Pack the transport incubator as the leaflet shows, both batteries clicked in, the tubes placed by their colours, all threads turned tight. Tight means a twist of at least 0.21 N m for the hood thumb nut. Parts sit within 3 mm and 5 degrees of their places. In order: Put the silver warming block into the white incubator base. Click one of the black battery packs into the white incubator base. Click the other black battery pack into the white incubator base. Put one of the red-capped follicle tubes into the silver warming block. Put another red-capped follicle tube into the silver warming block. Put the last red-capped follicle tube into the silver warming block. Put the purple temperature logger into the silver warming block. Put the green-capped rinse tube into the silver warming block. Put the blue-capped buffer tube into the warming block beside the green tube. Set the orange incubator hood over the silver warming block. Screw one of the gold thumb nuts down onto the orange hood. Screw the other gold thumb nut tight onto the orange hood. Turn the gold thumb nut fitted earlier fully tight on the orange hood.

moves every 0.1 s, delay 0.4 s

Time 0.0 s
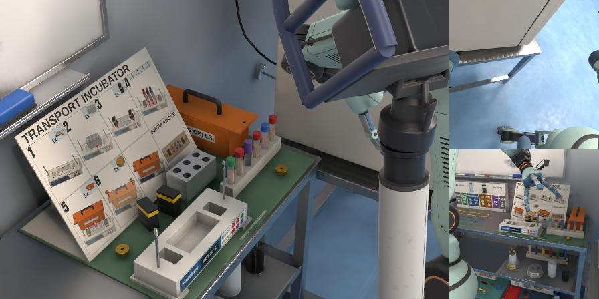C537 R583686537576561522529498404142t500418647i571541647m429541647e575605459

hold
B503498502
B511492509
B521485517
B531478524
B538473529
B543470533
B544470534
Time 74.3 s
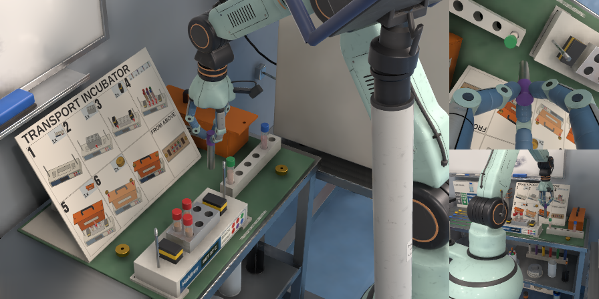C537 R493723568498600503445502417012t500487645i512508646m487507646e550616515

R494498456498487500500
R492502464499488500500
R492509477499492501500t500527482i467479469m536481468
R494513488499495501500
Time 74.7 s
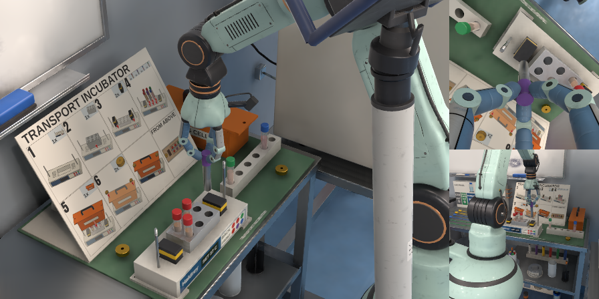C537 R491720545501600501463502407012t500487645i512508646m487507646e554611506

R497509496
R499503499
hold
hold
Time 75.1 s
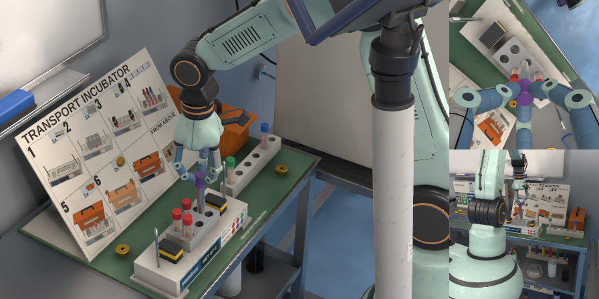C537 R488721530500600501479501402012t500487645i512508646m487507646e555609501

R499504500
R499508500500500501500
R499509500
R500507500
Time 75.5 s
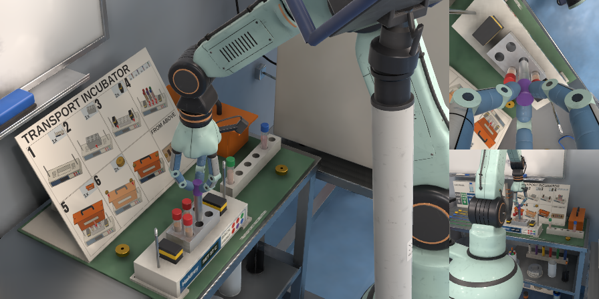C537 R488723529500600500481500402012t500487645i512507646m487507646e554610502

R500507500
R500509500
R500514500
R500518500
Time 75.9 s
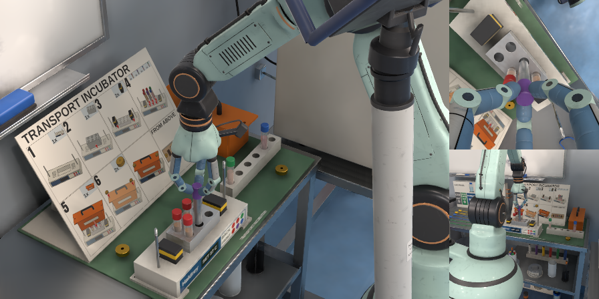C537 R487726529499600500481500402012t500487645i512507646m487507646e552611502

R499520500
R500520500
R500514500
R500509500t500521488i473483479m529484478
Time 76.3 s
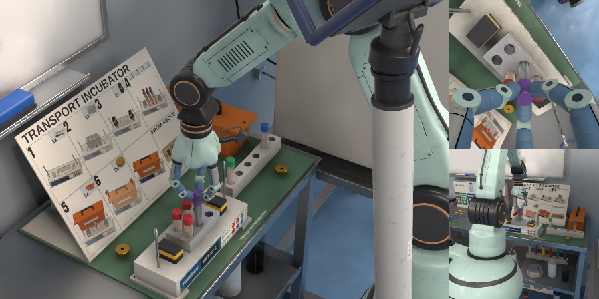C537 R487730529499600500481500402012t500487645i512507646m487507646e550612503

R500505500t500507496i490494494m511494494
Rt500499500i501500500m499500500
Rt500497500i502502500m497502500
Rt500496500i503502500m496502500
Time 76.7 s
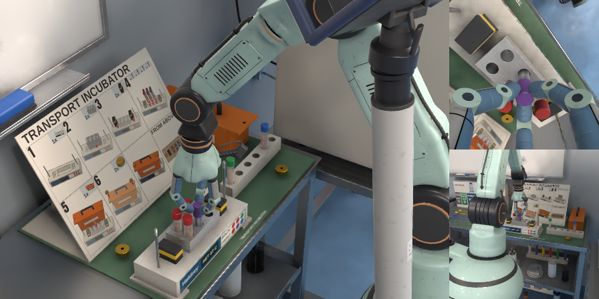C537 R487738529500600500481500402012t500487645i512507646m487507646e546615505

Rm497502500
hold
Rm497502501
Rm496503501
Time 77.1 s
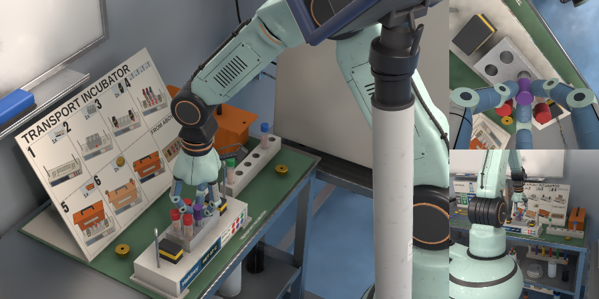C537 R487739529499600500481500402016t500484646i514508647m485508647e545615506

hold
Rm496503501
hold
Rm496503501
hold
Rt500501500
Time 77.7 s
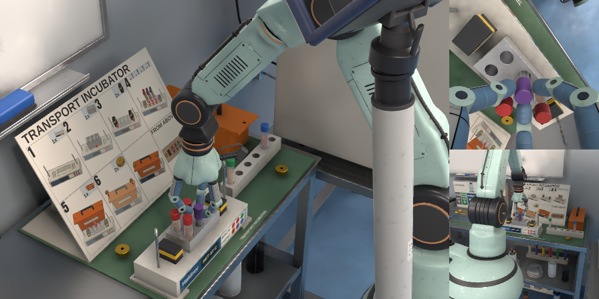C537 R487739529499600500481500402021t500481646i516510646m484509646e545615506

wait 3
Rm497502502
R499499500
R499490500
R500481502
R504478512500506501500t500499500i501501500m500499500
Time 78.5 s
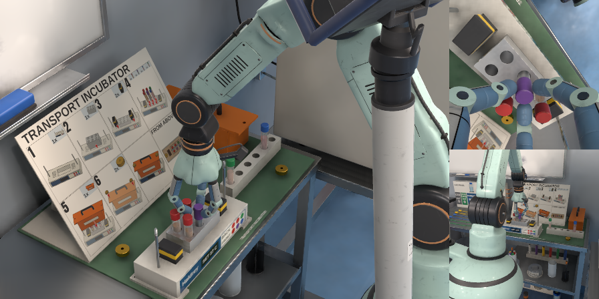C537 R487739529499600500481500402022t500482646i516510646m483510646e545615506

R507480525499512502500t500496500i503502500m500500499
R509482538499515502500t500495501i503502500
R511484546499516501500
R513486549500516500500
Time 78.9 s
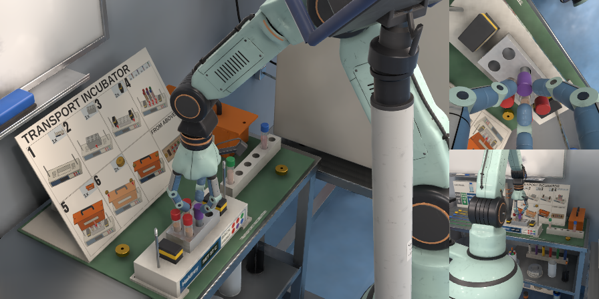C537 R487735529499600500481500402023t500482646i516510646m480512648e548613505

R515490549500515499500i501500500
R517496547500514498500
R518502545501513497500
R518511540501511498500
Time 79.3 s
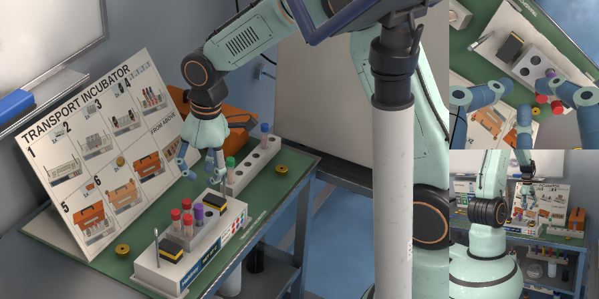C537 R491727544496600499461498408028t500478647i519511646m480512647e553612507

R518519533501509498500
R513522522501506499500
R507521512501504499500
R502513504
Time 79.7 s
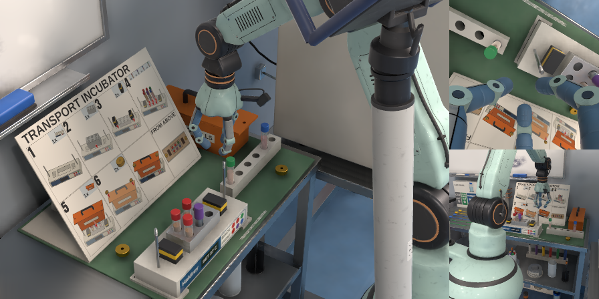C537 R498724565498600499442498419029t500477647i520511646m480512647e553615515

hold
hold
hold
R500506500
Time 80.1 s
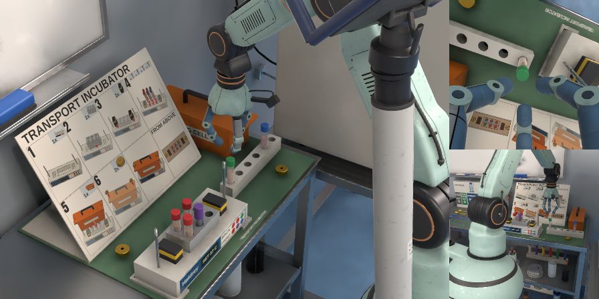C537 R504733575500600500434500425029t500477647i520511646m480512647e550619522

R500512500
R500519500
R500524500
R500521500
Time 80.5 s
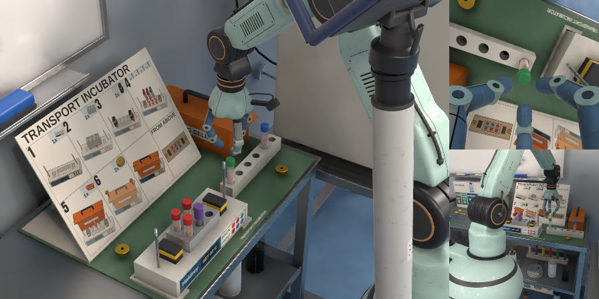C537 R504734575500600500434500425029t500477647i520511646m480512647e550620522

R500513500
hold
R500501499
R500500500
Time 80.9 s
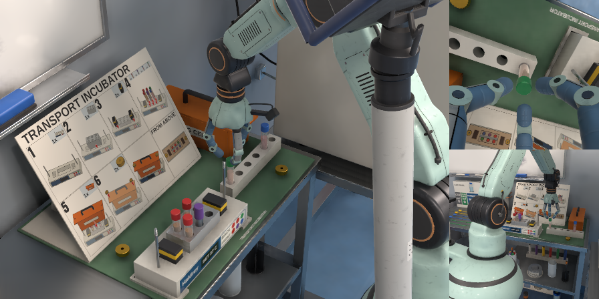C537 R504742575500600500434500425029t500477647i520511646m480512647e547623525

Rt500505500i496498500m504497500
hold
Rt500506500i496498500m504497500
Rt500505500i496497500m505497500
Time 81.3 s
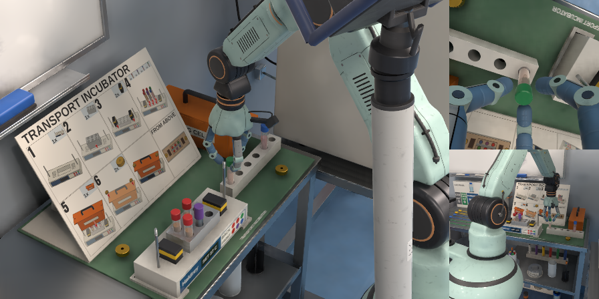C537 R504745575500600500434500425029t500477647i520511646m480512647e546624527

Rt500505500i496497500m505497500
Rt500506500i496497500m505497500
Rt500506497i492496496m508495496
Rt500518489i478488485m522487484
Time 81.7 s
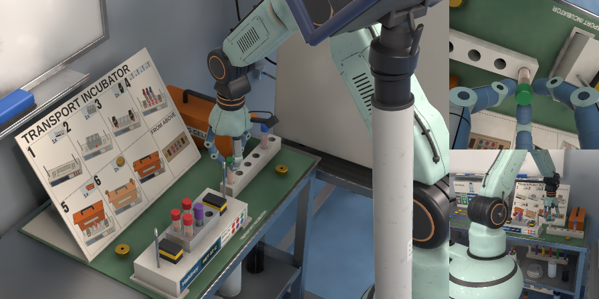C537 R504745575500600500434500425021t500482647i516510647m484509647e546624527

Rt500527481i467481472m533481471
Rt500529479i465480468m535480467
Ri465480470m534480469
Rt500528481
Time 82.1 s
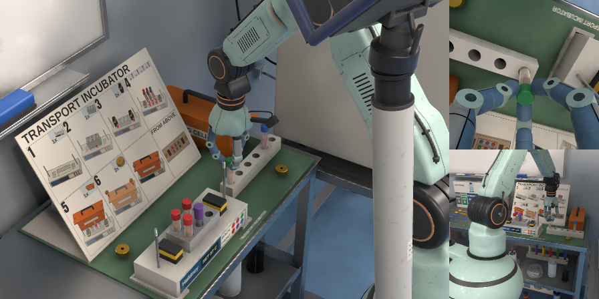C537 R504745575500600500434500425015t500486648i515508647m486508648e546624526

Rt500527481
hold
hold
R500489500
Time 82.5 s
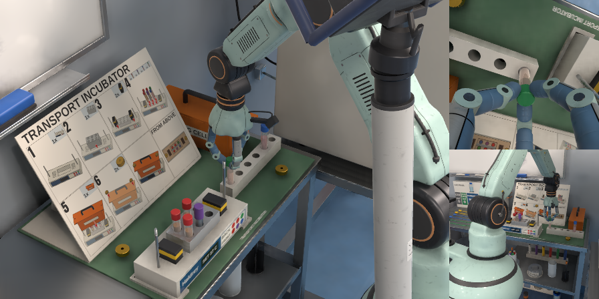C537 R504745575500600500434500425012t500488645i513508646m488508646e546624527

R500478499
R500472499
R498473497500499500500
R490474488500496500500
R482475477500492500500
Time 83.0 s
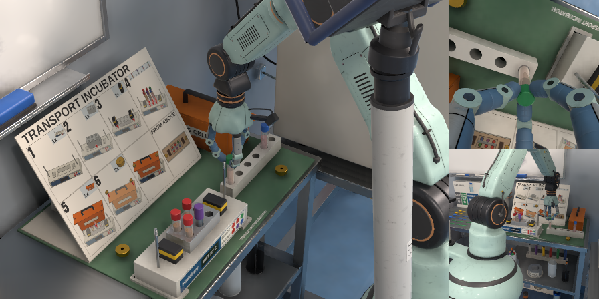C537 R504741575500600500434500425012t500488645i513508646m488508646e548622525

R477476468500489500500
R476478463500489500500
R477481459500488500500
R480486457499488500500
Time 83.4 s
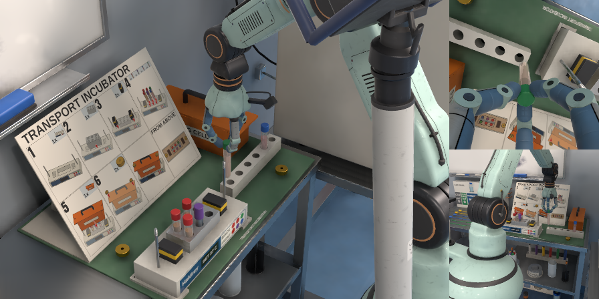C537 R501730572500600501437500422012t500488645i513508646m488508646e550618520

R484491459499490500500
R488496463499491500500
R492505473499493500500
R496511485499496500500
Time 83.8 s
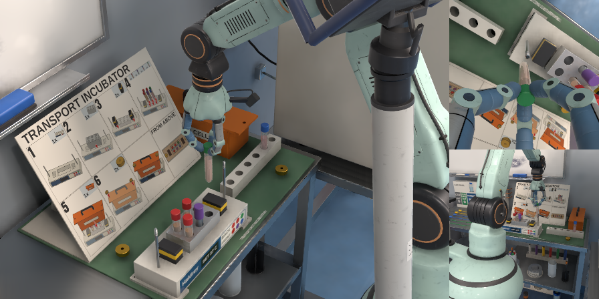C537 R491721555500600502452501413012t500488645i513508646m488508646e551614511

R498510494
hold
R500500500t500527482i465481469m534479469
hold
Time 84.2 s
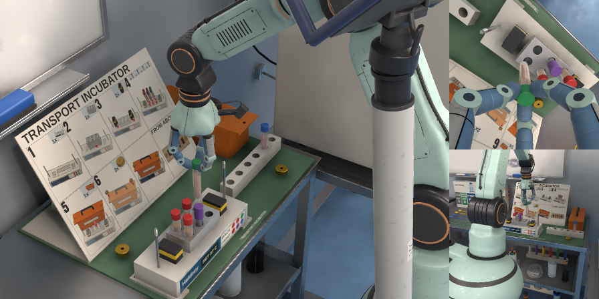C537 R487721541500600501462501407012t500488645i513508646m488508646e552612506

R500501500
R500504500
R501507500
R501508500
R500508500
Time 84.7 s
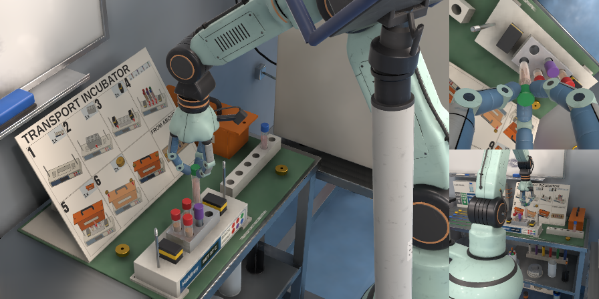C537 R486723540500600500463500407012t500488645i513508646m488507646e551612506

R500508500
R500508500
R500513500
R500519500
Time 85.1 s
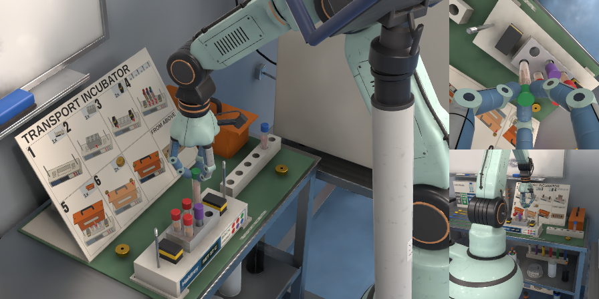C537 R486726540500600500463500407012t500488645i513508646m488507646e550613507

R500521500
R500519500
R500515500
R500509500t500521488i472485479m527483479
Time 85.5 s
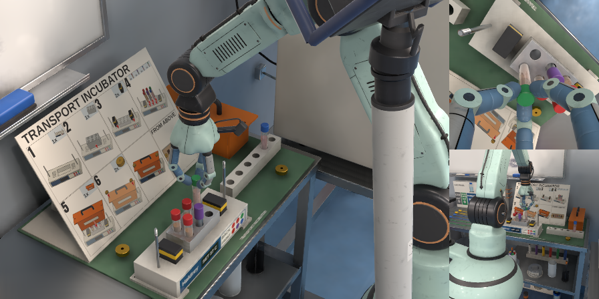C537 R486731540500600500463500407012t500488645i513508646m488507646e548614508

R500504500t500507496i489494494m510494494
R500501500t500499500i501500500m499500500
Rt500497500i502501500m498502500
Rt500496500i504502500m497502500
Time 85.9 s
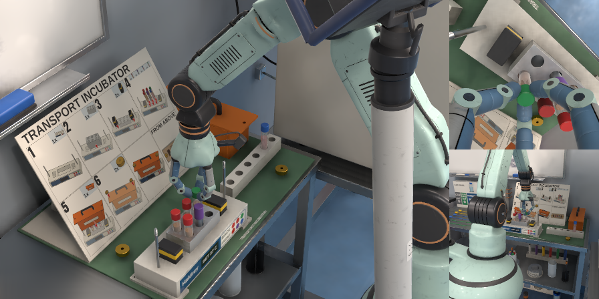C537 R486739540500600500463500407012t500488646i513508646m488507646e544617510

hold
Ri502501500m498501500
Rt500498500m498501500
Rt500498500
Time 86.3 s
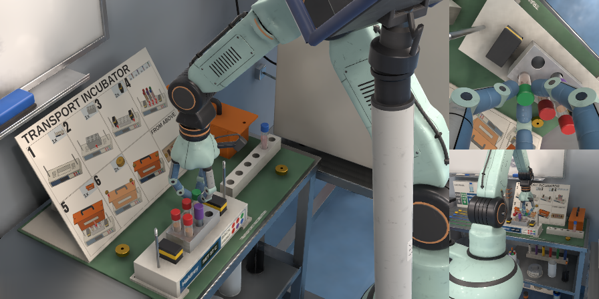C537 R486739540500600500463500407018t500484646i515509646m485509647e543618510

Rt500498500
hold
hold
hold
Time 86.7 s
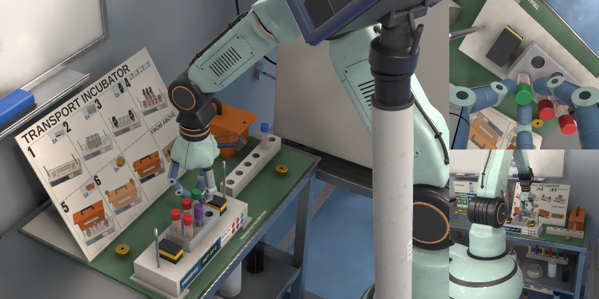C537 R486739540500600500463500407023t500481646i518510646m483510646e543618510

R500489500
R501478503
R503477515500504500500
R506480530500508500500t500497500i502502500m498501500
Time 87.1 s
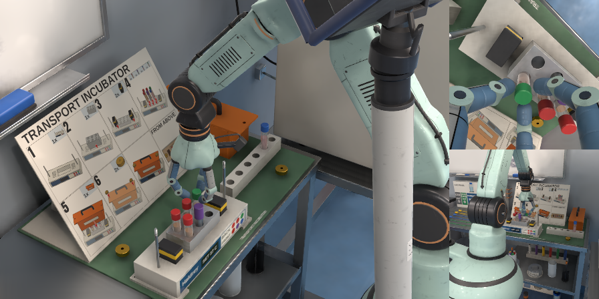C537 R486739540500600500463500407024t500480646i518510646m482510647e543618510

R510483542500510500500
R513486548500511500500m498501500
R518490550501511500500
R522494548501510500500
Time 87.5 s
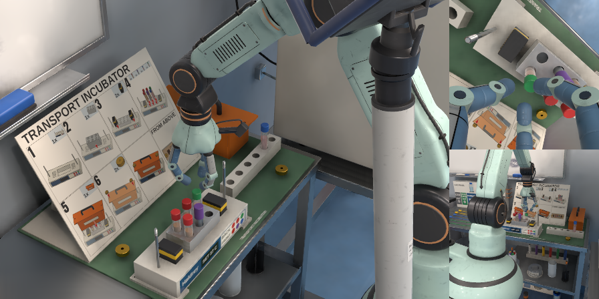C537 R487731545500600500459500409025t500480646i518510646m482510647e547615509

R527497548501510500500
R529500546501510500500
R531502544501509499500
R532502544501509499500
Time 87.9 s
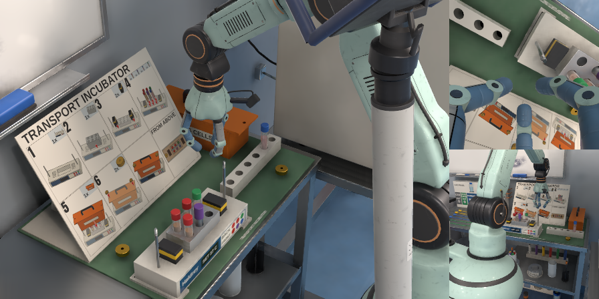C537 R494725565499600501445500416030t500477646i520512646m480512647e549616515

R532504543500509499500
R533506542500508500500
R532509540501508500500
R527511534501508500500
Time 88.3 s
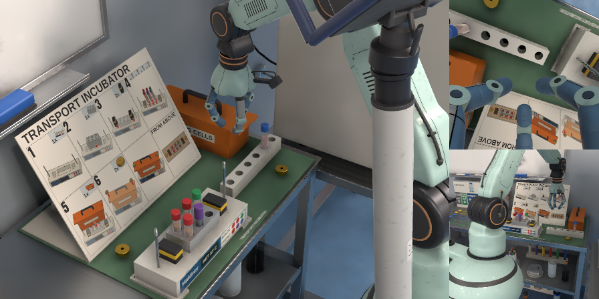C537 R509726588500600501432501426030t500477646i520512646m480512647e553620525

R518515523500506500500
R510517513500503500500
R504511505
hold
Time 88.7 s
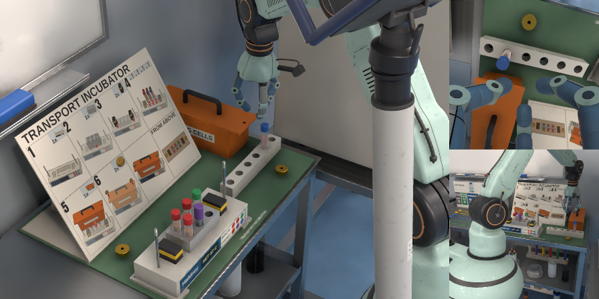C537 R521728603500600500425500434030t500477646i520512646m480512647e555624533

R500500500
hold
R500501500
R500506500500501499500
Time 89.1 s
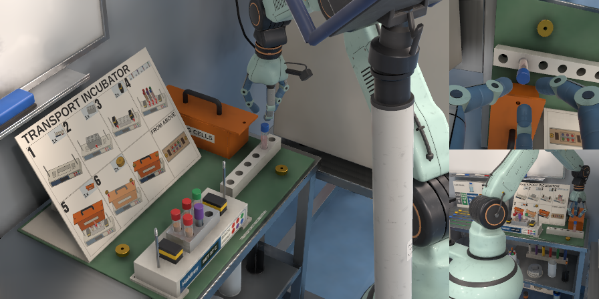C537 R525734608500600500422500437030t500477646i520512646m480512647e556628539

R500512501
R499520502
R500525501
R500521500
R500512500
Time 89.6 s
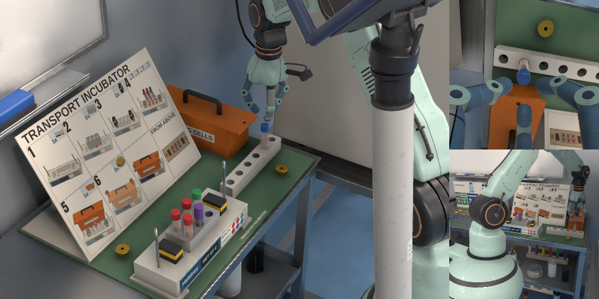C537 R525735608500600500422500438030t500477646i520512646m480512647e555629539

R500505499
hold
R500500500
Rt500504500i496497500m504497500
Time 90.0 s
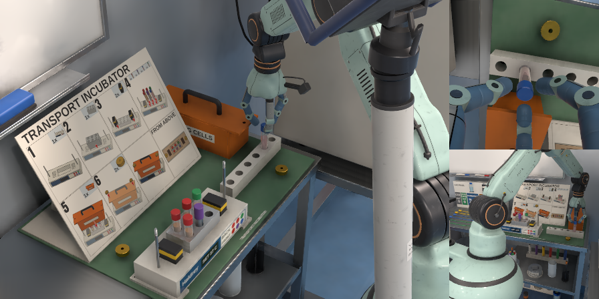C537 R525744609501600500421501438030t500477646i520512646m480512647e554633543

hold
Rm504497500
Rt500504500i496498500m505498500
Ri496498500m505498500
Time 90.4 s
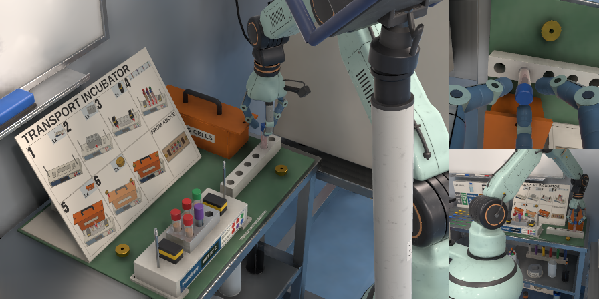C537 R525745609500600500421501438028t500478646i519511646m481511647e554633543

Rt500504500i496498500m505498500
Rt500504501i499500500m501500500
Rt500510495i486492492m514492491
Rt500520488i473484480m527484479
